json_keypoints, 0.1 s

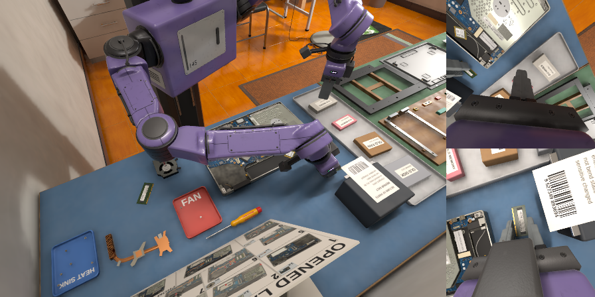R 643 -28 818, 23 48 -85, 90 -43 0, 29. L 517 130 922, 0 0 -100, -34 94 0, 0. Base. Camera 697 -490 1390, -45 43 -78, 73 68 -4
{"right": {"points": [615.5, -85.2, 919.2, 620.9, -17.0, 817.6, 665.3, -38.3, 817.6]}, "left": {"points": [516.7, 129.9, 1042.1, 513.5, 139.5, 922.1, 520.2, 120.7, 922.1]}, "base": [0.0, 0.0, 0.000]}

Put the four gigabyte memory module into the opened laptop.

{"right": {"points": [606.7, -93.1, 934.6, 614.6, -26.4, 832.6, 655.2, -47.2, 832.3]}, "left": {"points": [516.9, 129.8, 1042.0, 513.7, 139.4, 922.0, 520.4, 120.6, 922.0]}, "base": [-0.1, 0.0, -0.001]}
